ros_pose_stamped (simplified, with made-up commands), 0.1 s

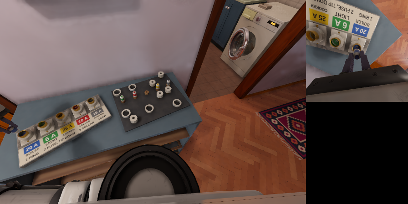R 506 599 925, -1 -1 -100, -89 45 1, 20. Base. Camera 244 -5 1418, 60 -4 -80, -6 -100 0
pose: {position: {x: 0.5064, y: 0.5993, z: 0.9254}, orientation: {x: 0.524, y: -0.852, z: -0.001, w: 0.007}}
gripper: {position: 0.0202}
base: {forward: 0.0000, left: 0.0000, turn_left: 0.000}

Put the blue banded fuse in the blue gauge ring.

pose: {position: {x: 0.5073, y: 0.5992, z: 0.9014}, orientation: {x: 0.524, y: -0.852, z: 0.002, w: 0.003}}
gripper: {position: 0.0119}
